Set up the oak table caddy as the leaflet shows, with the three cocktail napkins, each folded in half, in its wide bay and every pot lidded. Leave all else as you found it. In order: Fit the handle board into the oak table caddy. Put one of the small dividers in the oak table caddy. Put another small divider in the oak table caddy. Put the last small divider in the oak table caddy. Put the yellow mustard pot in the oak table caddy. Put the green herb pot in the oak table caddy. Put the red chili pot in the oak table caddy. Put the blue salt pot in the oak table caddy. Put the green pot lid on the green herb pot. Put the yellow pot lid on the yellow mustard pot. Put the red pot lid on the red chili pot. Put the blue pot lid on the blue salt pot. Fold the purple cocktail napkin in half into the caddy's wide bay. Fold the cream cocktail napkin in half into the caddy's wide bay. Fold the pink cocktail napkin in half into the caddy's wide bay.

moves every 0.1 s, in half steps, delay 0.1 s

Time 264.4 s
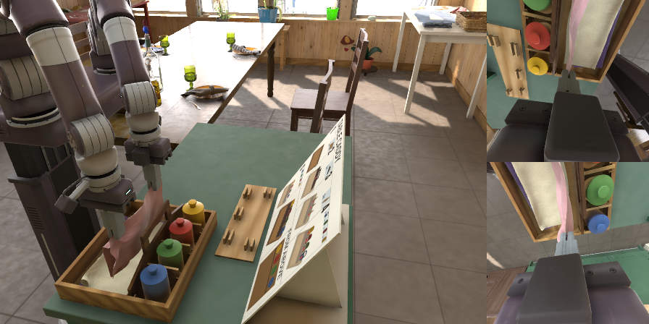C531 R437630395500600500597500475002e409513423 L448630437500600500403500525002e424528487

R516520497 L516522497
R508524499 L508526499
R500526504 L500526502
R492526507 L492526505
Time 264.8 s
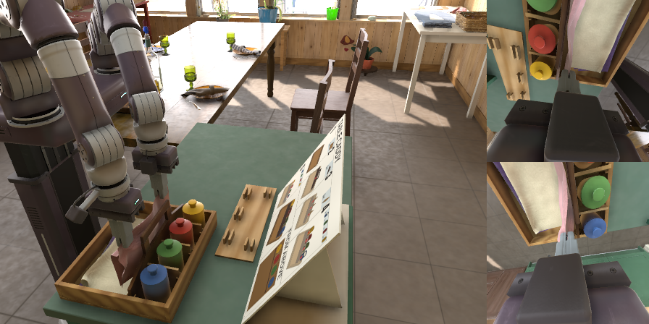C531 R440635394500600501597500475002e413518421 L451635436500600500403500525002e427534485

R488522507 L486524507498498500500
R481522509 L481524511
R477520514 L479520514
R475518514 L475518514
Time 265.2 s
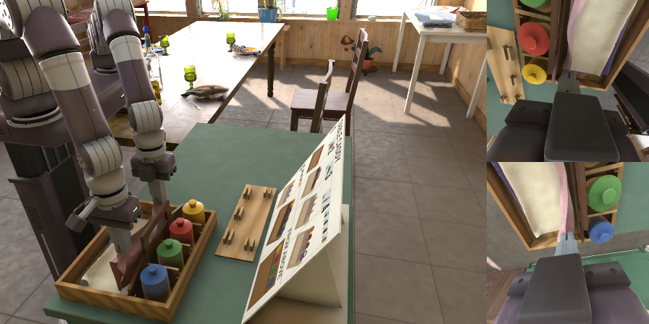C531 R437641395500600500597500475002e414521419 L448641437500600499403500524002e426536484

R475516514 L473516514
R475516514 L475516514
R475514514 L475516514
R473514516 L475514514
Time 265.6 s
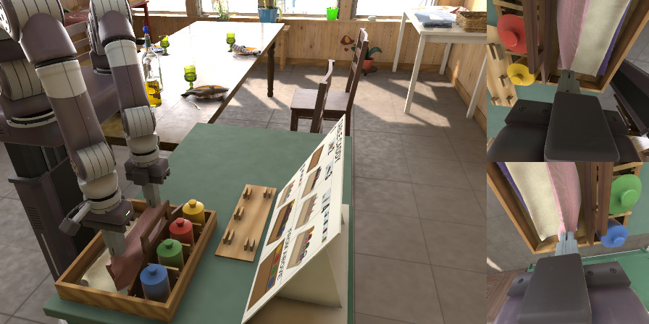C531 R432645397500600500597500475002e413523418 L443645440500600499403500524002e424536484

R473514514 L473514514
R473516514 L473516514
R473518514 L473518514
R475516514 L475516514
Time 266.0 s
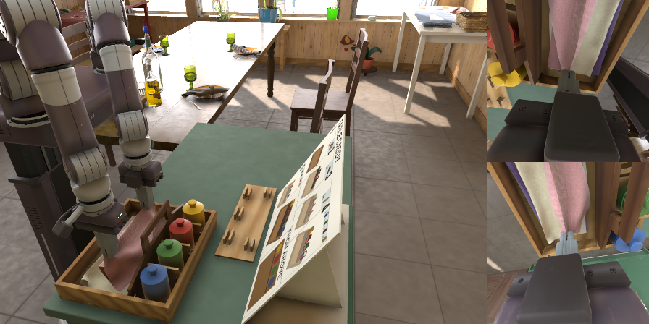C531 R427648400500600500597500475002e411524417 L437648442500600499403500524002e422536483

R477516514 L477516514
R477518512 L477518512
R477518512 L475520512
R475520512 L475520512
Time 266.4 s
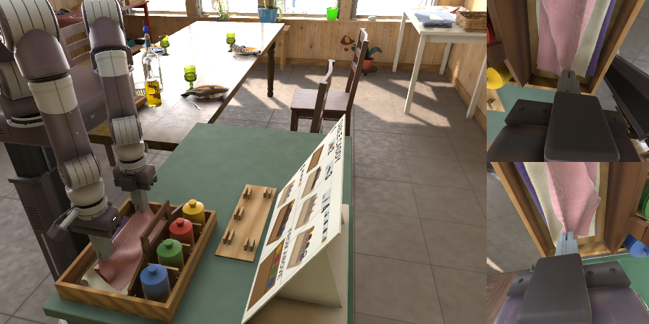C531 R422653402500600500597500475002e411527416 L433653445500600499403500524002e420537482

R477520512 L477520512
R479520510e492520497 L479522510e494508496
R481522509e488522501 L481522509e496510496
R483520507e492522499 L483522507
